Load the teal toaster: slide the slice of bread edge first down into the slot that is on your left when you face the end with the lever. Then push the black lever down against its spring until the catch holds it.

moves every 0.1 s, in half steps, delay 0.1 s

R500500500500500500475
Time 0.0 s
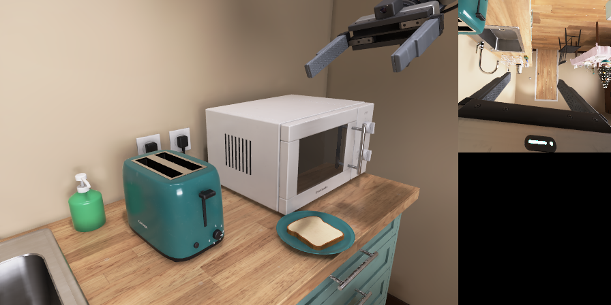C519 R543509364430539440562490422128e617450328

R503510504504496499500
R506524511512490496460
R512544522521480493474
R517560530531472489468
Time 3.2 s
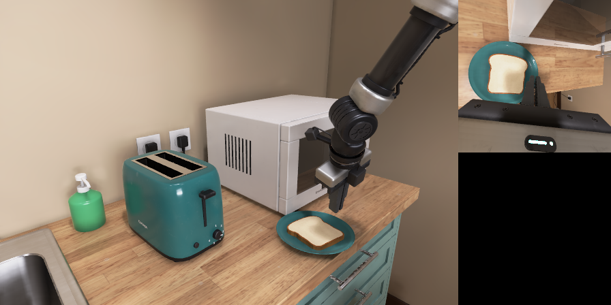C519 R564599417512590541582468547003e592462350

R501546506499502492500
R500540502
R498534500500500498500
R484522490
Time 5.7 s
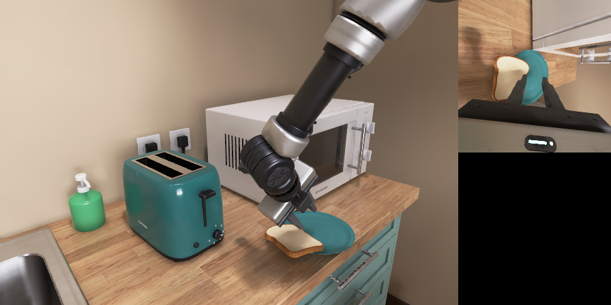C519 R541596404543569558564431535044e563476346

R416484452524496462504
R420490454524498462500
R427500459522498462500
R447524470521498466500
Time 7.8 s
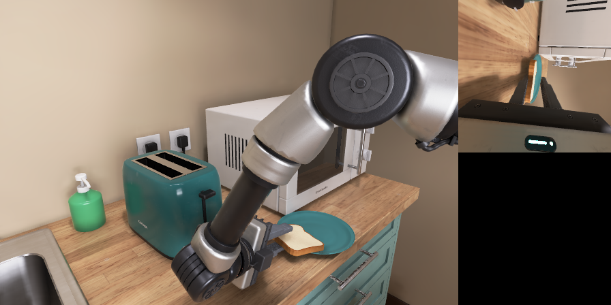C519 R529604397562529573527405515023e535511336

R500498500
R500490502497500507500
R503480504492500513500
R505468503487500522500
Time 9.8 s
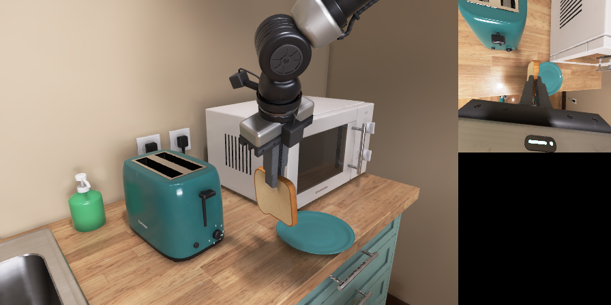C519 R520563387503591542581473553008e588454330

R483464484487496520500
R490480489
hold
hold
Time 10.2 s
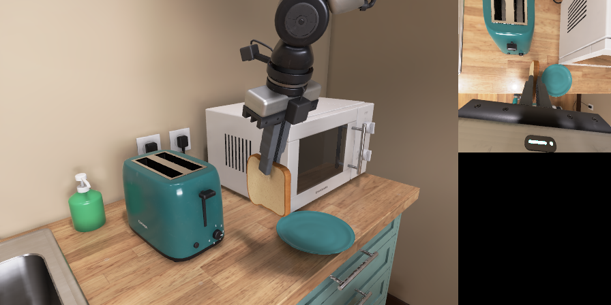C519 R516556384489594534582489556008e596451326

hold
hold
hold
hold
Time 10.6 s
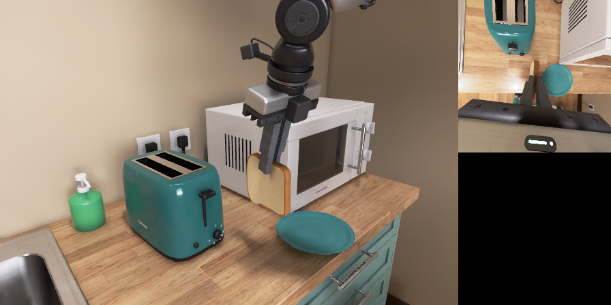C519 R516556384489594533582489556008e596451326

R487484508500498502500
R472466514501496504500
R453446523503494506500
R440436530503492506500e488510526
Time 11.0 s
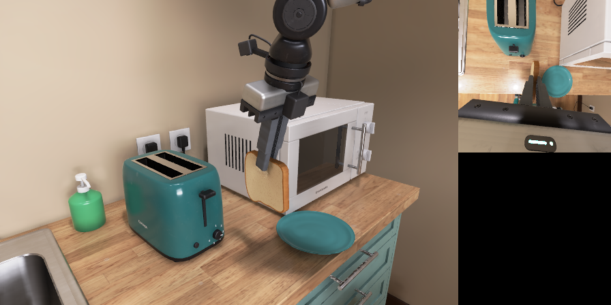C519 R514554385488593533581490557008e595452326

R423432538503492506500
R408436549503492508500
R397450552503490508500
R389466556503490508500
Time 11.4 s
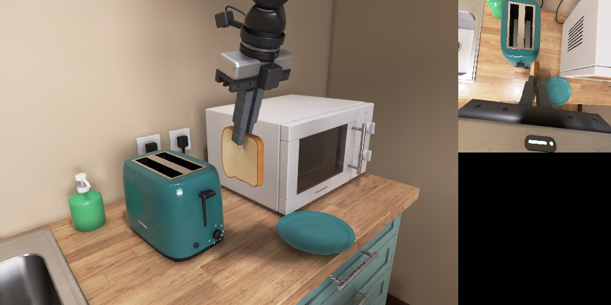C519 R501542392483592534579492561008e591454333

R386482558505492507500
R384494558505494507500
R385502556505494507500
R393506555503494506500
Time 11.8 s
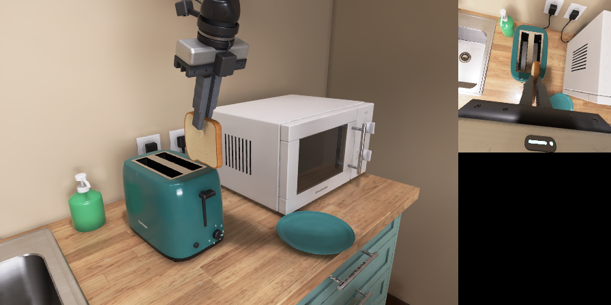C519 R481537402478591535576494565008e577464343

R406506549503494506500
R421504541503494506500
R442500529
R459500523503498504500
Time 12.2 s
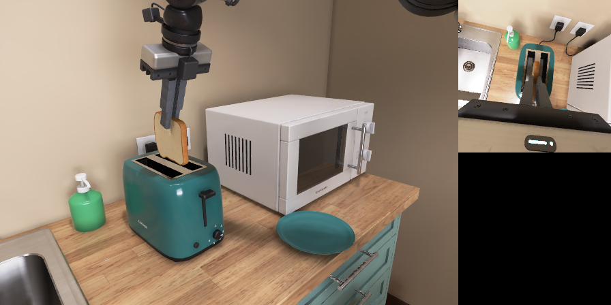C519 R463539411474590535574495568008e562480350

R478500514
hold
R498498502
hold
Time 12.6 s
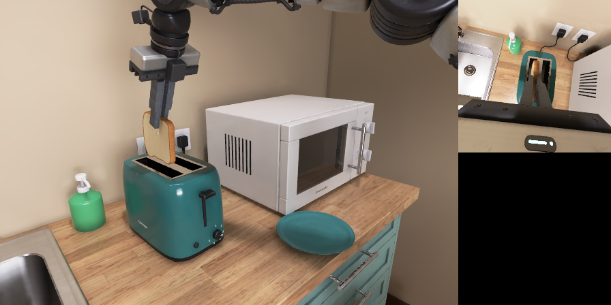C519 R458539413473590535573496568008e556486351

hold
hold
hold
hold
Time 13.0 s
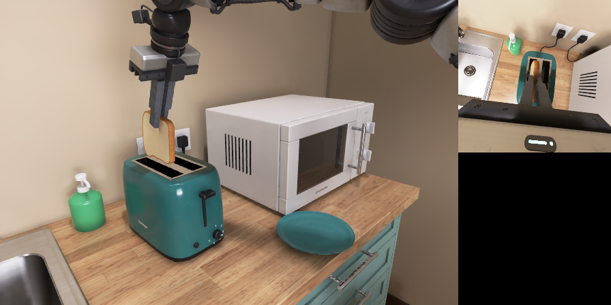C519 R458539413472589535573496568008e556486351

hold
hold
hold
hold
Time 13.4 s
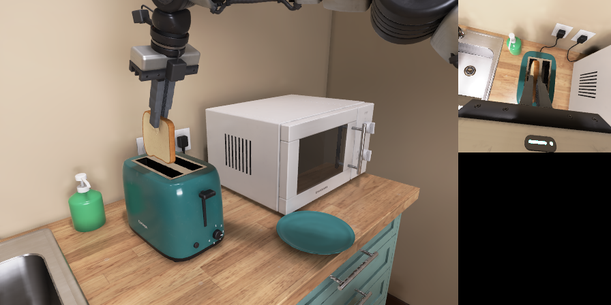C519 R458539414472589535573496568008e556486351

hold
hold
R496510503
R494522503500502500500
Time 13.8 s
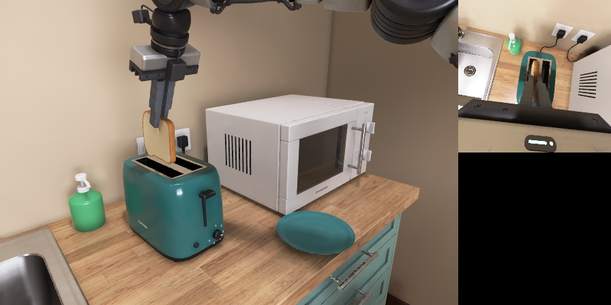C519 R458539414472589535573496568008e556486351

R495534505
R496538503500502500500
R498540500
R500542498
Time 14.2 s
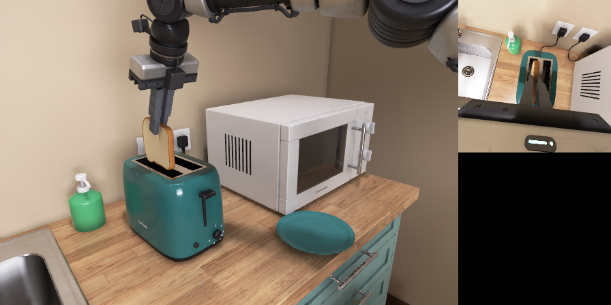C519 R457544414473589536574496567008e556488351

R500544498
R500548498
R498554498
R498556498
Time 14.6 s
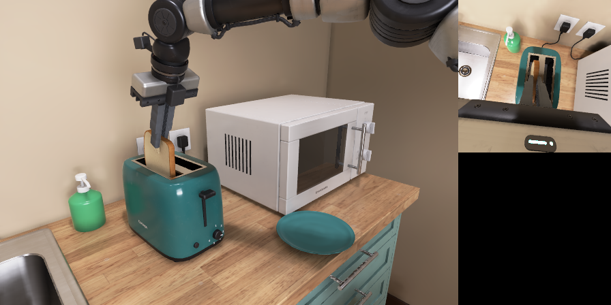C519 R457552414473589536574496567008e556487352

R498552498
R498542498e500510510
R500526498
hold
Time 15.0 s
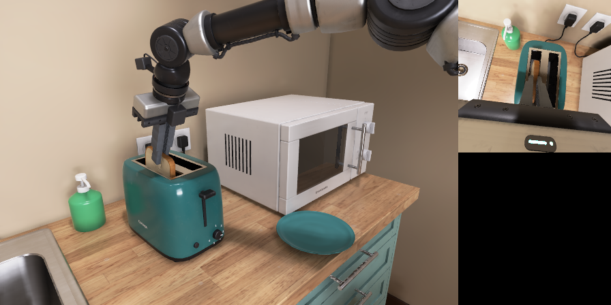C519 R456561414473589536574495567008e556489353

R500502500
hold
hold
R500500500500500500514
hold
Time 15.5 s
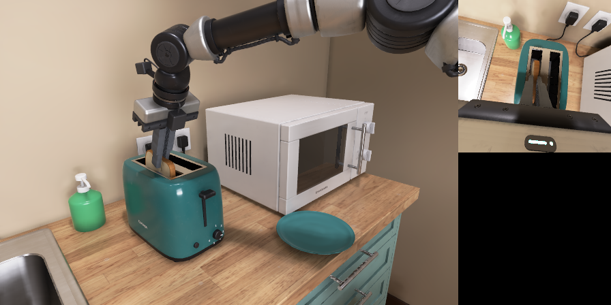C519 R456563414473589536574496567008e556489354

hold
hold
R502498500
R503480495
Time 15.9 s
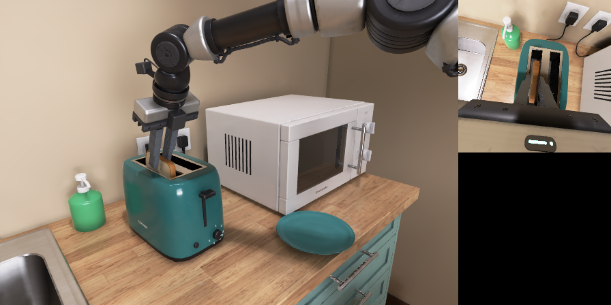C519 R456563414473589536574496567022e556489354

R509458491
R518438483
R533434475498500500500
R553450461494500499500
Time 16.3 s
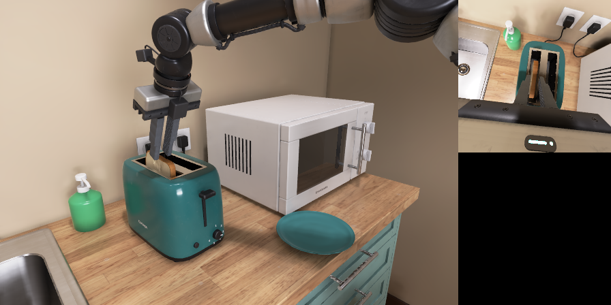C519 R458555412472589536574496567022e558486352

R573472450491498497478
R588496442491498497500
R594512439490498498500
R586530442490498498500
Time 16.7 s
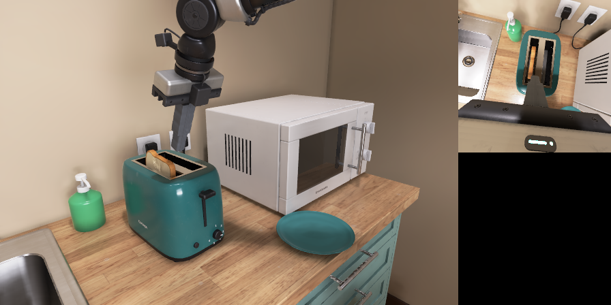C519 R472551403473591532573498568000e570473349

R574544452491498497500
R549560466
R529566477497500496500
R514564488
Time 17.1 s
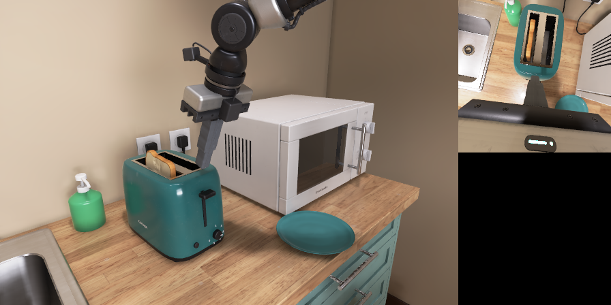C519 R484559395473592528573500569000e580464344

R507554493e494510513
R503532495e498508510
R502514498
hold
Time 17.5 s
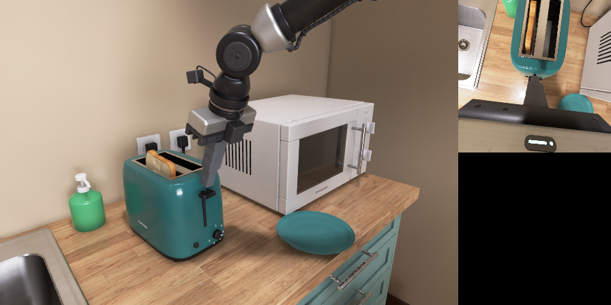C519 R485567393474593527573500569000e579465346

hold
hold
R500512500
R500526500
R500538500
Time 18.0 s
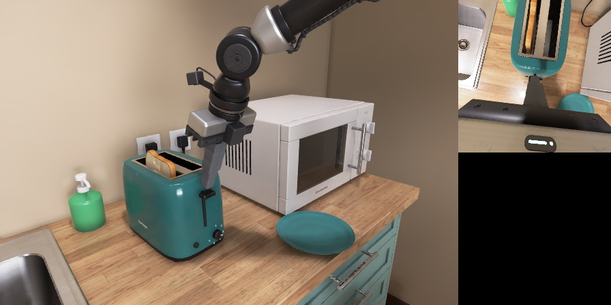C519 R485569393474593527573500569000e579465346

R500544500
R500550500
R500560500
R500566500
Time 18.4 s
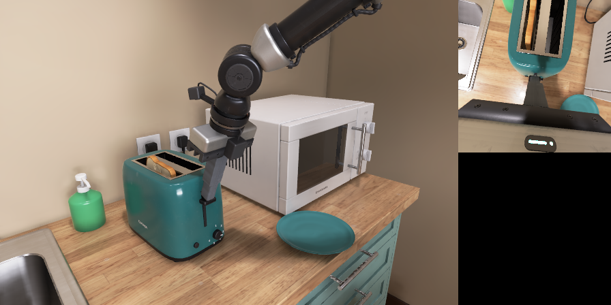C519 R485576393474593528573500569000e576467347

R500564500
R500560500
R500554500
R500548500
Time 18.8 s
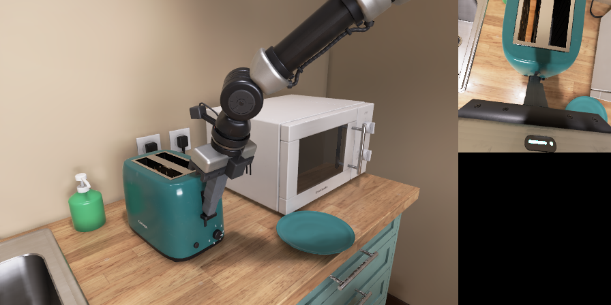C519 R485584393474592528573500569000e573470348

R500546500
R500530500
hold
hold
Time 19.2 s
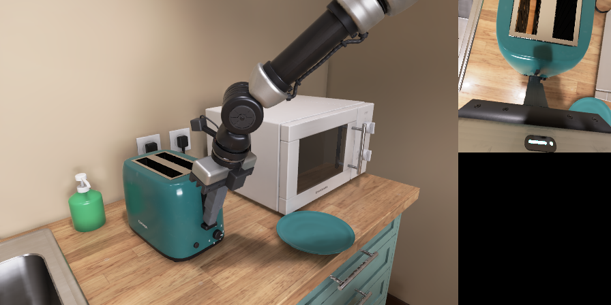C519 R485590393474593528573500569000e570472349

hold
R507486493
R516460483498500500540
R526428474500500500540
R533406467500500500540
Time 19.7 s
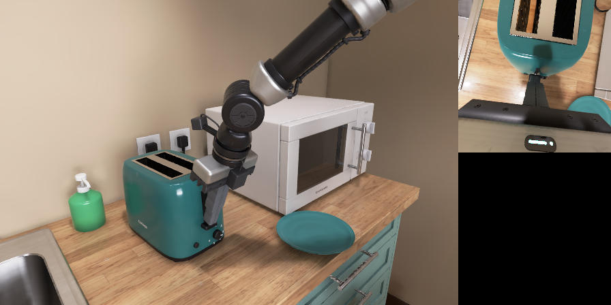C519 R486588392474593527573500569010e572471348

R535402462500500500540
R535404462500500500530
R532420469
R522440474
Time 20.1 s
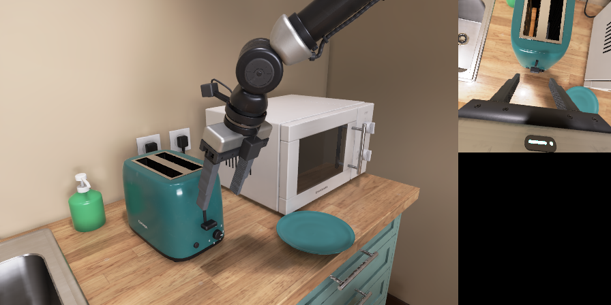C519 R493570386474592528573500569080e583461340

R512468486
R505486493
hold
hold
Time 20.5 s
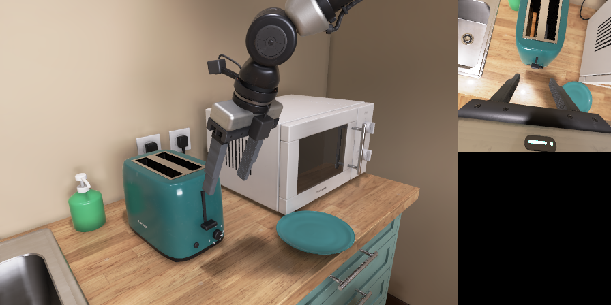C519 R496562382474593528573500569080e588457335

hold
hold
hold
hold
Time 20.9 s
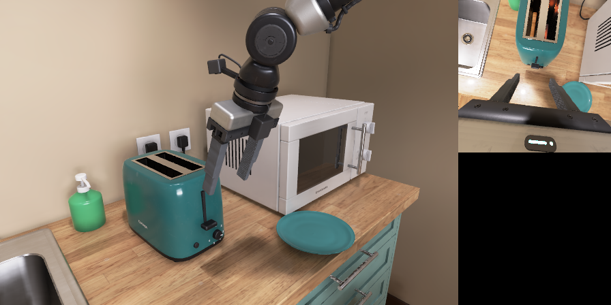C519 R496562382474593527573500569080e588457335

hold
hold
hold
hold
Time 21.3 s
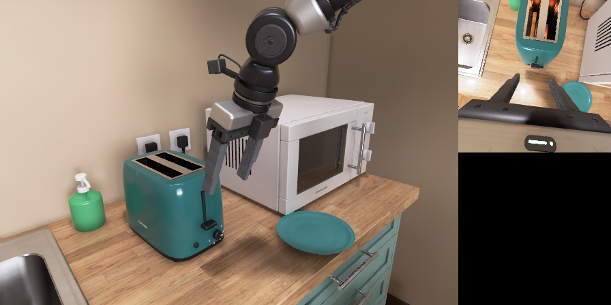C519 R496562382474593527573500569080e588457335

done
